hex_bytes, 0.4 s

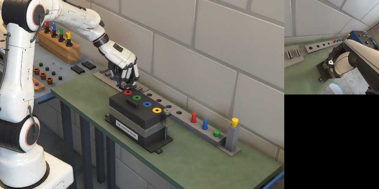R -57 905 1485, 0 100 0, 97 0 -24, 12, tips 17 50 175, 34 82 177, 8 85 178, -14 61 79, -31 60 72. Base. Camera 1059, 1 54 84, 100 -2 0

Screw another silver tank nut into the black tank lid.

80C8007FF80D7FB9F1FF58008008008018017F4800800800800800800800800800800800800
